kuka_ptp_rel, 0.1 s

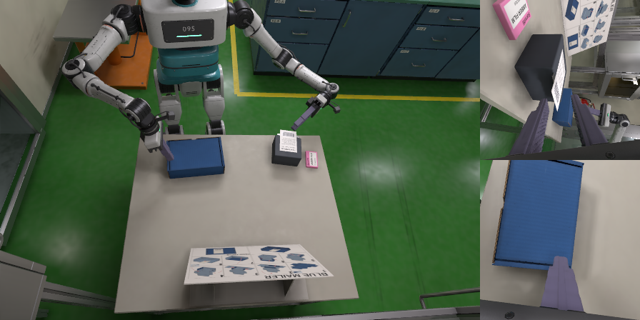R joints 84 36 -79 83 88 -80 -41, 573 -145 922, 15 25 -96, 99 -8 14, 0. L joints 9 44 22 63 -66 92 -168, 479 427 892, 52 -83 -20, 25 -8 97, 39. Torso joints 336. Base. Camera 1160 -85 1885, -47 19 -86, 22 97 9

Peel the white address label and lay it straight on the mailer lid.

L: PTP_REL {A1 0.24, A2 -0.71, A3 -0.73, A4 0.83, A5 -0.43, A6 -1.04, A7 0.36}
